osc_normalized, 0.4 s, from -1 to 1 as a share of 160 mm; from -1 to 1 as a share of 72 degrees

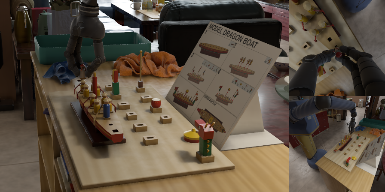R 786 -8 122, -6 9 -99, -46 88 10, 3, tips 0 -15 177, 15 17 178, -15 5 176. Camera 41 -1227 525, 60 73 -32, 78 -62 2

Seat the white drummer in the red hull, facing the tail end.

[-0.003, -0.011, -0.051, -0.002, -0.007, 0.000, 1.00, 0.000, 0.000, 0.000, 0.000, 0.000, 0.000, 0.000, 0.000, 0.000]
